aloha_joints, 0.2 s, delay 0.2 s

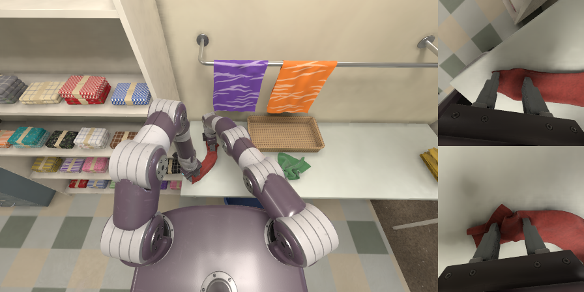R joints -25 98 -8 38 -1 53 -72, 560 41 18, -1 -1 -100, -99 -13 1, 42. L joints -10 50 37 93 -5 -1 -121, 377 133 16, 1 0 -100, 70 -71 1, 42. Torso joints 814. Base. Head 0 57. Camera 12 1 876, 54 0 -84, 0 -100 0
[-0.175, 0.880, 0.646, 1.615, -0.082, -0.011, -2.109, 0.45, -0.434, 1.715, -0.147, 0.660, -0.010, 0.923, -1.265, 0.44, 0.814, 0.000, 0.000, 0.000, 0.002, 1.001]

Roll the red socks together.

[-0.167, 0.836, 0.719, 1.575, -0.077, 0.002, -2.123, 0.44, -0.432, 1.742, -0.154, 0.609, -0.010, 0.953, -1.267, 0.44, 0.812, 0.000, 0.000, 0.000, 0.001, 1.001]
